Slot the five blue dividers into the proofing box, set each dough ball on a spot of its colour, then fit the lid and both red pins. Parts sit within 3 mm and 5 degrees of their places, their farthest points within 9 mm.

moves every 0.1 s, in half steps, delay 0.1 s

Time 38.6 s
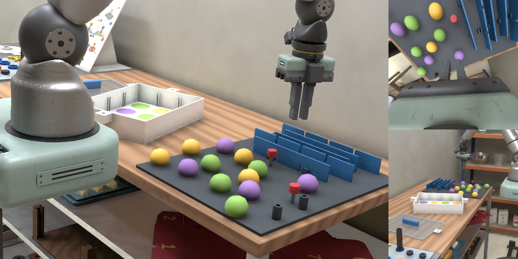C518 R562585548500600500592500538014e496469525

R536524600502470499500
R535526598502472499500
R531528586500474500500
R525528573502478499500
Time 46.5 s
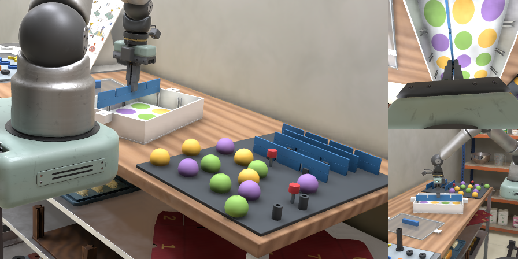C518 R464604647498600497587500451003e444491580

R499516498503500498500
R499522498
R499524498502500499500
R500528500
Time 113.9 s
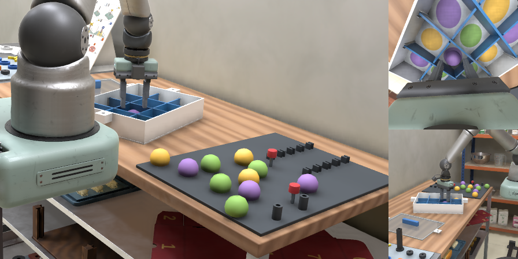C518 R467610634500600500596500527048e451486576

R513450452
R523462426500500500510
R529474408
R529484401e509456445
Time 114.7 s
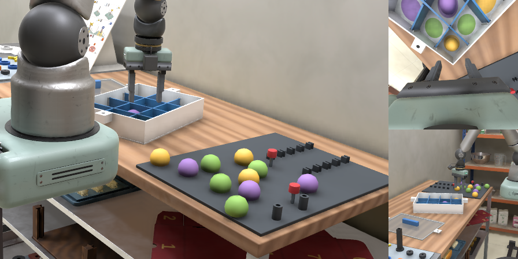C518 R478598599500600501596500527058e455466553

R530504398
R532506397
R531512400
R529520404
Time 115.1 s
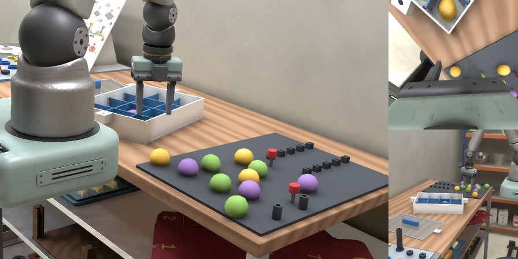C518 R485599577500600501596500527058e461460543

R523530418
R519538438
R512538465
R506530487
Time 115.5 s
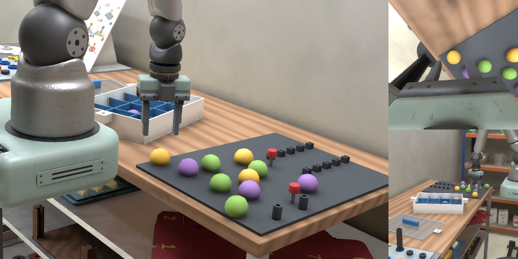C518 R489606561500600501596500527058e469461539

R501522497
R500516500
R500510500
hold
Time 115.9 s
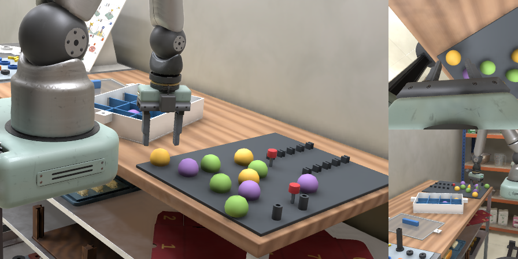C518 R490611560500600500596500527058e474464542

hold
hold
R500512500
R502524499
R503536501
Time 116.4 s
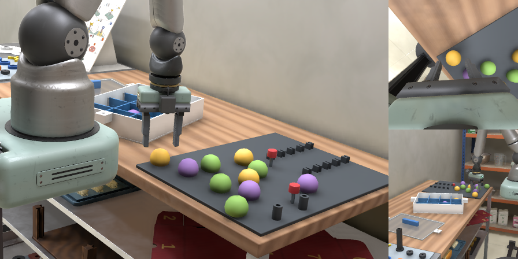C518 R490612560500600500596500527058e475465544

R502542499
R500536500
R500522500
R500508500
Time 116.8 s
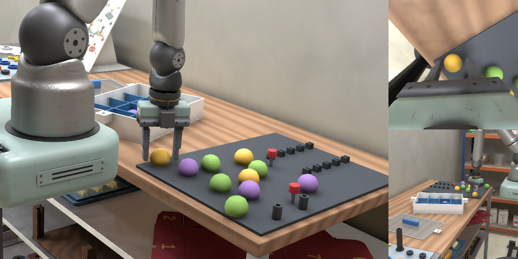C518 R490620560500600500596500527058e481472549

hold
R500500500
R500500500500500500497
hold
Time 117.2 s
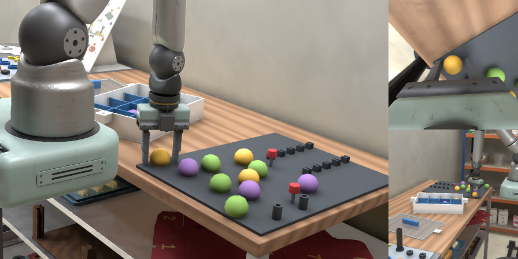C518 R490621560500600500596500527058e482473550

R500500500500500500497
hold
R500500500500500500497
hold
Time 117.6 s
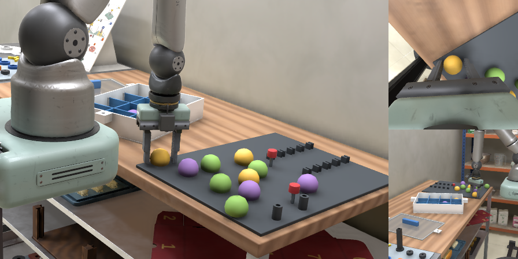C518 R490621560500600500596500527049e482473550

R500500500500500500497
hold
R500500500500500500497
hold
hold
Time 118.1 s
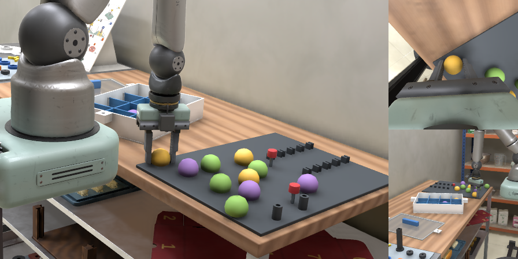C518 R490621560500600500596500527045e482473550

hold
R500500500500500500497
R500500500500500500496
R500500500500500500508
R500500500500500500508
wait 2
R500500500500500500508
hold
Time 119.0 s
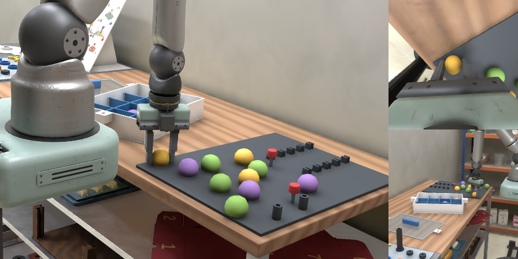C518 R490621560500600500596500527040e482473550

hold
R500490500
R500474500
R500452500500500500508
R500434504
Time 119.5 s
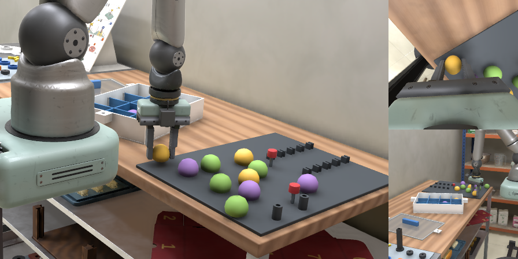C518 R490617560500600500596500527040e480470548

R500428523
R502432546e436466475
R504446572
R503460591
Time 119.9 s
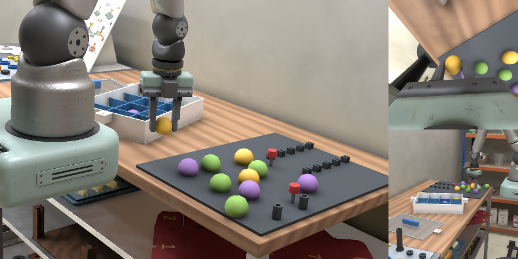C518 R490602567500600501596500527039e468461540

R504476600
R503486603
R503494606500500500500
R503498606
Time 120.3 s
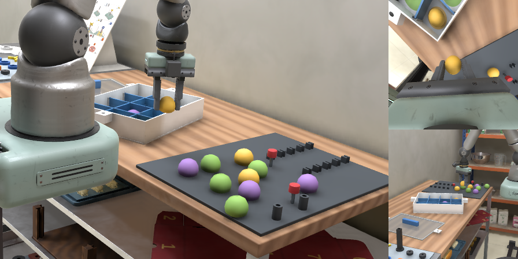C518 R491597589500600500596500527039e463462546

R504500605
R503500603
R503502603
R504504605
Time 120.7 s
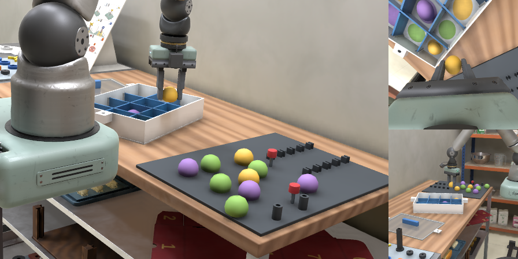C518 R492597612500600500596500527039e463470557

R504508605
R504514600
R502522585
R502528566
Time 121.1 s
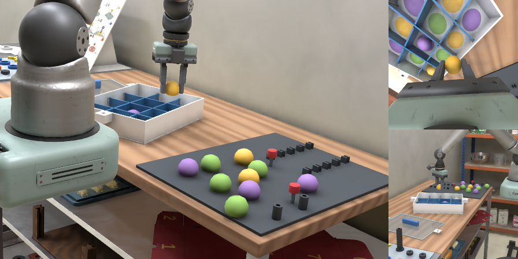C518 R492599634500600499596500527039e463481570

R502528538
R500526516
R499518503
R500514500
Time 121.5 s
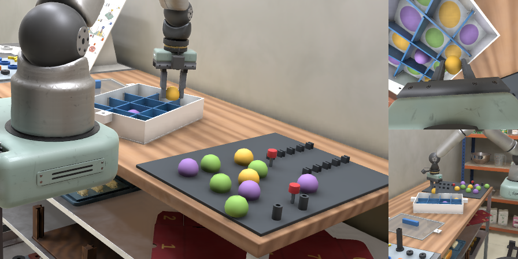C518 R492605642500600500596500527039e464490576

R502508499
R502504499
hold
hold
hold
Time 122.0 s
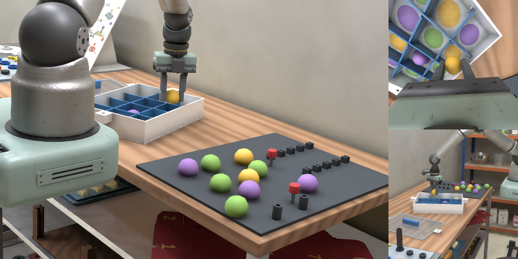C518 R493607641500600500596500527039e465491577

R499510498
R497522499
R498540501e498524515
R501550502
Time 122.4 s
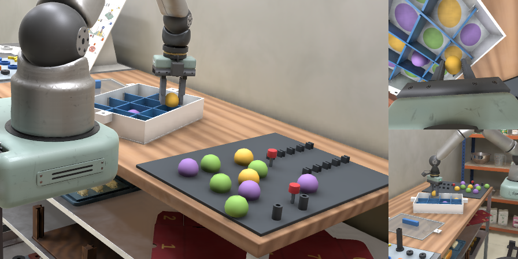C518 R492610641500600500596500527039e465492578

R500550500
R502540499
R500526500
R500516500500500500510
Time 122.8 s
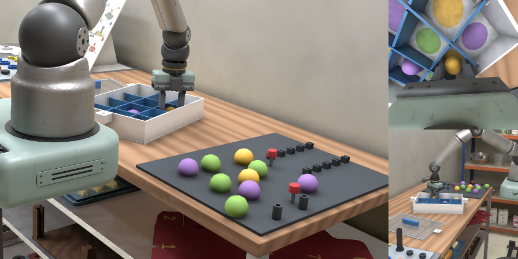C518 R493620641500600500596500527039e466499581

R500506500500500500509
R500502500
hold
hold
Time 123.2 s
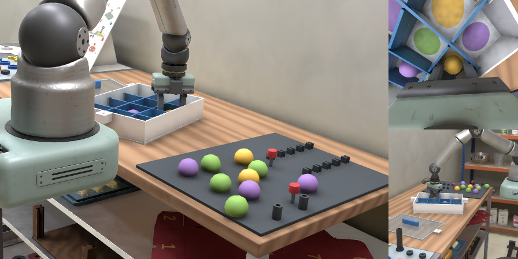C518 R492622641500600500596500527048e466500582

hold
R500488500
R500474500
R500452500
R500434500
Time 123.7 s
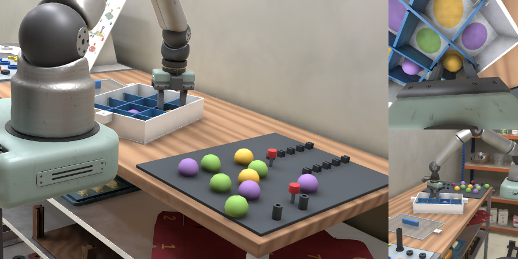C518 R492618641500600500596500527048e466498581

R502430492
R507438480500504500500
R514450454500510500500
R521462427500514500510
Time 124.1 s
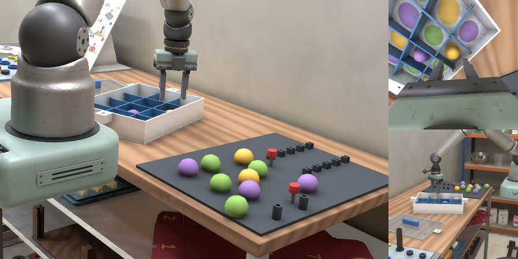C518 R493603638500600500597500525048e464489575

R529474408500516500500
R529484401498516501500
R531492400498518501500e506458455
R531496400500518500500e505464457
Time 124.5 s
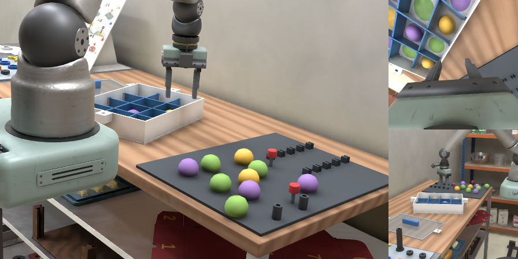C518 R500598618500600500599500513058e466477564

R530498398500518500500
R530500398498518501500
R533500399498518501500
R533500399500518500500
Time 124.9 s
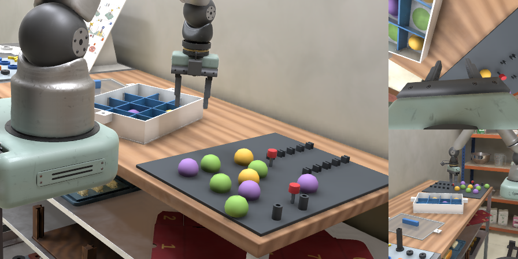C518 R506598596500600500600500499058e468470554

R530502398500518500500
R530506398497518499500
R531512400497518499500
R529520404500516500500
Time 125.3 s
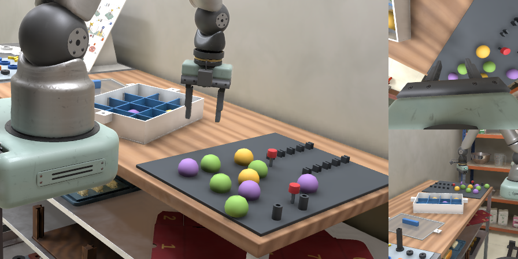C518 R513599573500600500599500485058e472465545

R523530418500514500500
R520538439500510500500
R511538468500506500500
R504530488
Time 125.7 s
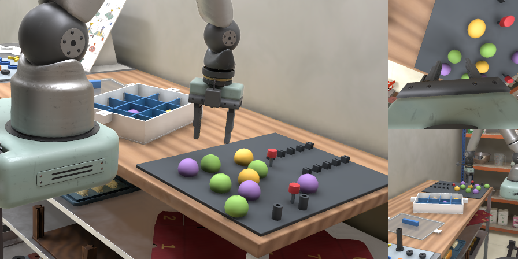C518 R518606557500600500597500476058e481466539

R501522497
R500516500
hold
R500504500
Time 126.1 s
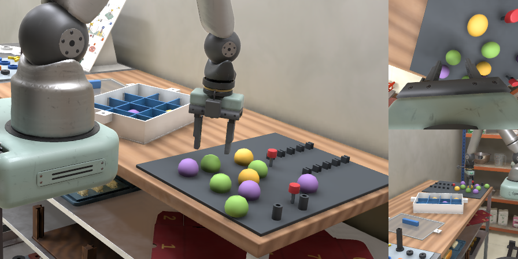C518 R518610557500600500597500476058e485469541

hold
hold
hold
R500510500
R500522500
